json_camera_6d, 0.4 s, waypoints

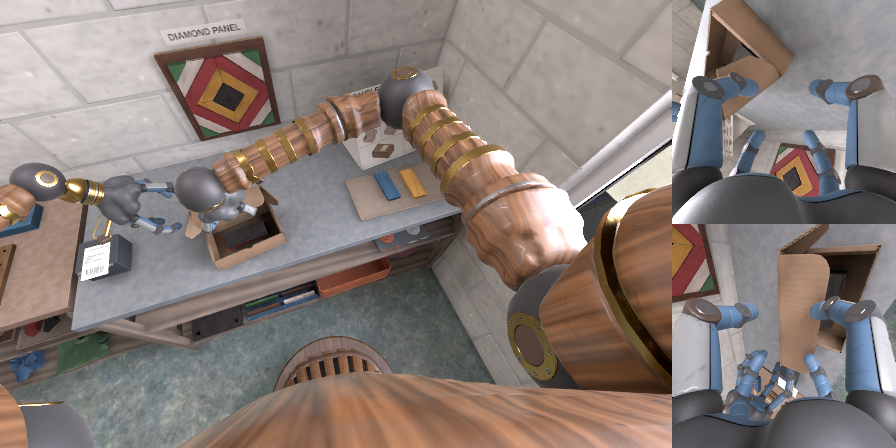R -316 -68 756, -26 -3 96, -36 93 -7, 100, tips 0 -60 179, 61 0 179, 1 60 179, -59 0 179. L -503 -44 822, 45 16 88, -76 58 29, 100, tips 0 59 179, 60 0 179, 0 -60 179, -60 0 179. Base. Camera 1692, 0 -50 -86
{"right": {"position": [-0.316, -0.068, 0.756], "rotation": [0.894, 0.368, 0.254, -0.362, 0.929, -0.073], "gripper": 0.100, "thumb": [0.000, -0.060, 0.179], "index": [0.061, 0.000, 0.179], "middle": [0.001, 0.060, 0.179], "ring": [-0.059, 0.000, 0.179]}, "left": {"position": [-0.503, -0.044, 0.822], "rotation": [0.464, 0.799, -0.382, -0.763, 0.580, 0.286], "gripper": 0.100, "thumb": [0.000, 0.059, 0.179], "index": [0.060, 0.000, 0.179], "middle": [0.000, -0.060, 0.179], "ring": [-0.060, 0.000, 0.179]}, "base": [0.000, 0.000, 0.000]}

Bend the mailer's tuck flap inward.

{"right": {"position": [-0.324, -0.073, 0.782], "rotation": [0.899, 0.361, 0.247, -0.351, 0.933, -0.087], "gripper": 0.102, "thumb": [0.000, -0.060, 0.179], "index": [0.062, 0.001, 0.179], "middle": [0.003, 0.063, 0.180], "ring": [-0.059, 0.000, 0.179]}, "left": {"position": [-0.503, -0.044, 0.822], "rotation": [0.464, 0.799, -0.382, -0.763, 0.580, 0.286], "gripper": 0.100, "thumb": [0.000, 0.060, 0.179], "index": [0.059, -0.001, 0.179], "middle": [-0.001, -0.060, 0.180], "ring": [-0.060, 0.001, 0.179]}, "base": [0.000, 0.000, -0.001]}
